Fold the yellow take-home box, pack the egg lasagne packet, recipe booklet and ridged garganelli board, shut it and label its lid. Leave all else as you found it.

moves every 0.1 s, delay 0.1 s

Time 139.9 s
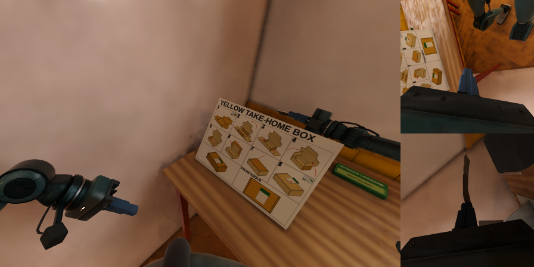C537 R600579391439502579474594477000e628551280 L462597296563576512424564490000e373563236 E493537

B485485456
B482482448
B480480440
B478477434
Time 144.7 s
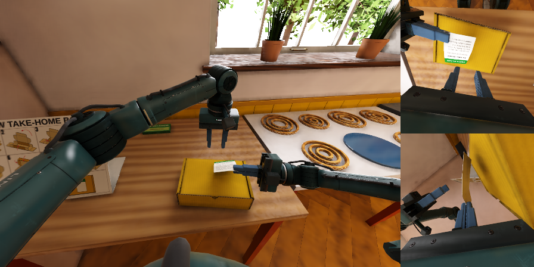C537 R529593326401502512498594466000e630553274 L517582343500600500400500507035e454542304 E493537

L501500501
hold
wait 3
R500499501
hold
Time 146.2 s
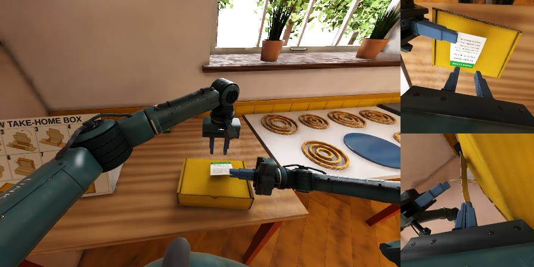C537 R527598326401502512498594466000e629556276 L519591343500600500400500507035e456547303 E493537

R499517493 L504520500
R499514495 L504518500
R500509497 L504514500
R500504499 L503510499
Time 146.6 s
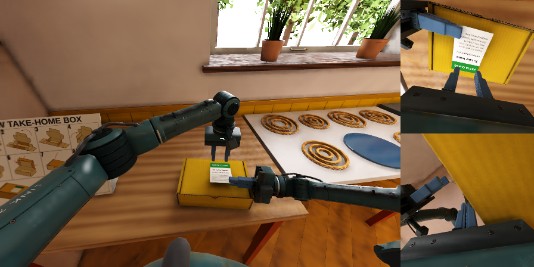C537 R527604323401502512498594466000e628559277 L521600343500600500400500506035e458551303 E493537

L501505499
L500502500
R500500500
hold
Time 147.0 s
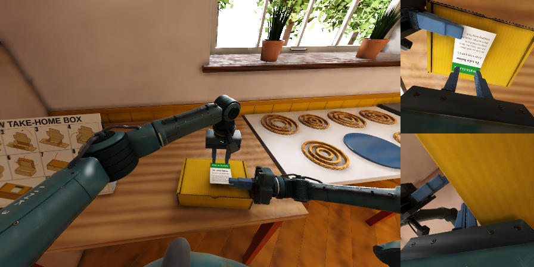C537 R527605323401502512498594466000e628560277 L522602343500600500400500507035e459553302 E493537

L500501500
R501499500 L500510500
R501498500 L501520500
R501498500 L501522500
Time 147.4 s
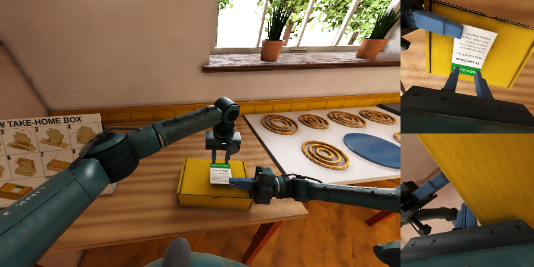C537 R527605323401502512498594466000e628559277 L522604343500600500400500506035e459554302 E493537

R501499500500500500511 L501517500
L500510500
R500500500
hold
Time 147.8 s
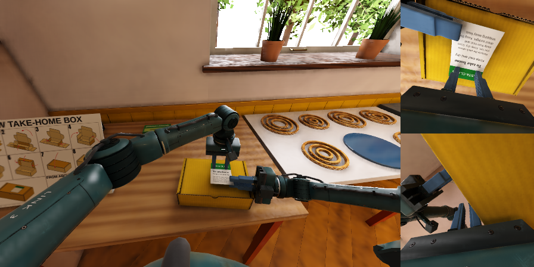C537 R528604323401502512498594466011e628559277 L522609344500600500400500507035e459557302 E493537

R503500500
R519498496
R536496492 L500504499
R544492492 L499499498e498497502
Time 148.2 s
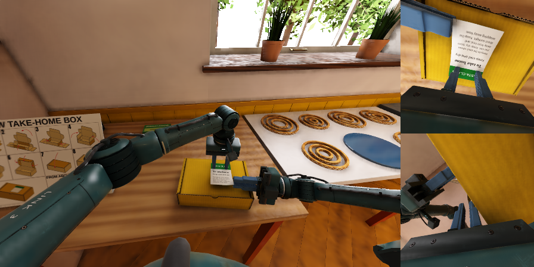C537 R533604322401502512498594466011e629558275 L522609344500600500400500507035e460557302 E493537

R544489494 L499493494e496495503
R544484494 L499492481500499500500e487500502
R544480493 L498496471e481505501
R545478492 L498506477e487507500
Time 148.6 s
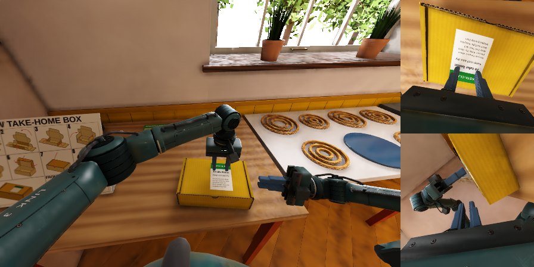C537 R552598319401503513498594466011e635550264 L522607338500600500400500506035e457556302 E493537

R544480492 L499513491
R528487495 L500511498
R510495498 L500504499
L500498498
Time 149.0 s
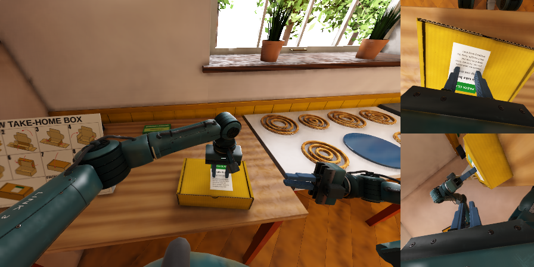C537 R566591316401503512498594466011e637543254 L521610334500600501400500506035e453558302 E493537

L499492494
L499491482
L498496472
L498507477
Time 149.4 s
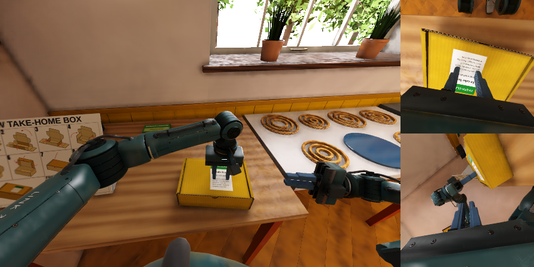C537 R566591316401502512498594466011e637543254 L521607329500600500400500506035e452558302 E493537

L499514490
L500511498
hold
hold
hold
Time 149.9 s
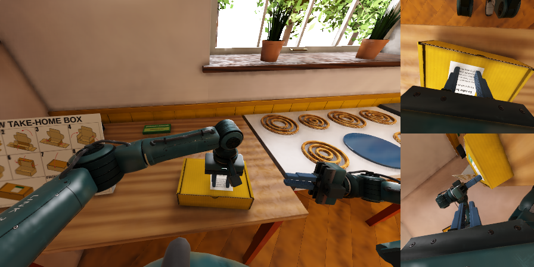C537 R566591316401502512498594466011e637543254 L521610325500600501400500506035e449561302 E493537

hold
R500500501500500500540 L496485501
R500500501500500500540 L489466502499500500525
R500500500500500500540 L475458505e479478505
R500500499500500500538 L462464508
